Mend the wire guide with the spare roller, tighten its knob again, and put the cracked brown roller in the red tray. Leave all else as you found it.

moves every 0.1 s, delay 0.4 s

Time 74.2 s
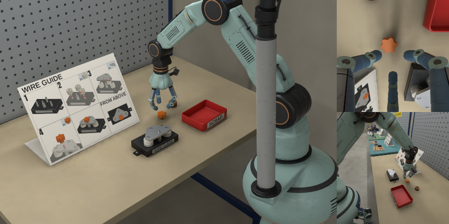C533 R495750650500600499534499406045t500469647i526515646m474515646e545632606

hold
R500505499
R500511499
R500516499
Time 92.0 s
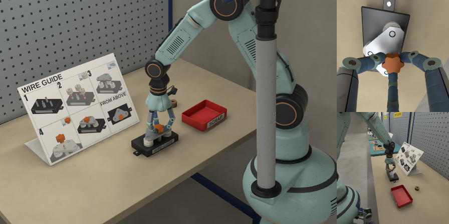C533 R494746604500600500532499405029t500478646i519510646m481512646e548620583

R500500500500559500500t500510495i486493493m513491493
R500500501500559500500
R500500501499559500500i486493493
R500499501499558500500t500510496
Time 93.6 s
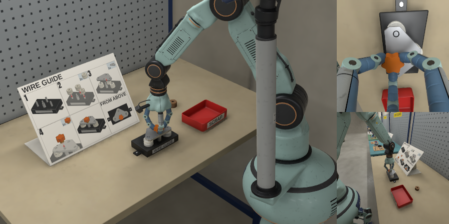C533 R494747604500600500493500600025t500479646i518509646m482510646e548620583

R500500500500559500500
R500500500500557500500t500508497i489496495m509494496
R500500500500549500500t500503499i496498499m503498499
R500500500500540500500t500499500i501500500m499501500
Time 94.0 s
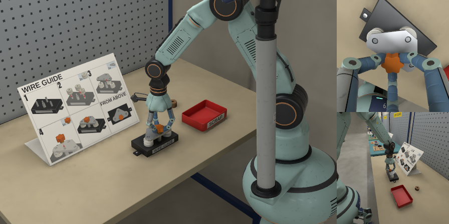C533 R494747604500600499573500569025t500479646i518510646m482510646e548620584

R500500500500523500500t500497500i503501500m498501500
R500500500500508500500t500495500i504502500m496502500
Rt500492500i508505500m493504500
Rt500494500i506504500
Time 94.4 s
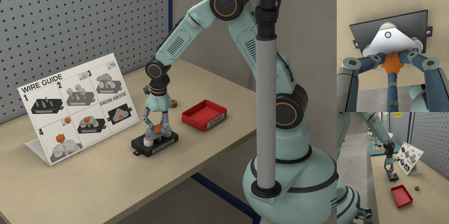C533 R494747604500600500600500498027t500478646i518510646m481510646e548620583

Rt500497500m497502500
R500500500500497500500m499501500
R500500500500486500500
R500500500500473500500
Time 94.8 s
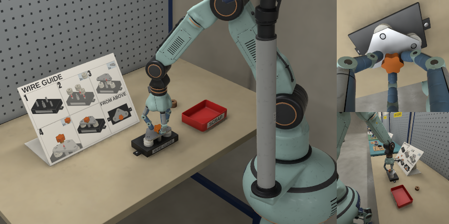C533 R494747604500600500599500484040t500471646i524513646m476513646e548619583

R500500500500459500500
R500500500501449500500
R500500500501444500500
R500500500500443500500
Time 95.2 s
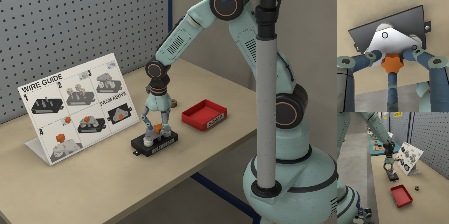C533 R494747604500600500600500499045t500469646i526515646m474515646e548620583

R500500500500443500500
R500500500500444500500
R500500500500444500500
R500500500500444500500
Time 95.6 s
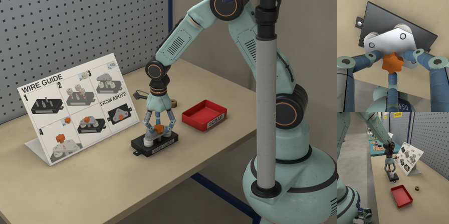C533 R494747604500600500573500568045t500469646i526515646m474515646e548619583

R500500500500443500500
R500500500501444500500
R500500500501443500500
R500500500500443500500
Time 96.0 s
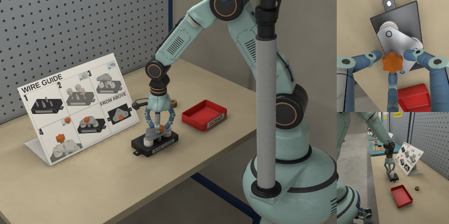C533 R494747604500600500498500600045t500469646i526515646m474515646e548620583

R500500501500444500500
R500500501500443500500
R500500500500444500500
R500500499500443500500
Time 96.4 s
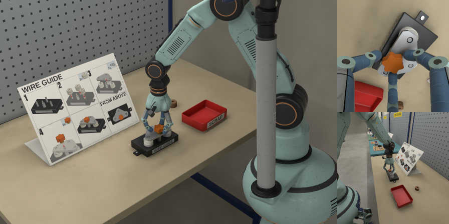C533 R494747604500600500424500565045t500469646i526515646m474515646e548620583

R500500500501443500500
R500500500501443500500
R500500500500443500500
R500500500500444500500
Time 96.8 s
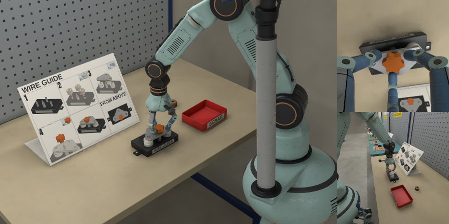C533 R494747604500600500401500486045t500469646i526515646m474515646e548620584

R500500500501444500500
R500499500501445500500t500506500i495498500m505498500
R500499500500449500500t500502500i499500500m501499500
R500500500500456500500t500505498i494497498m506496498
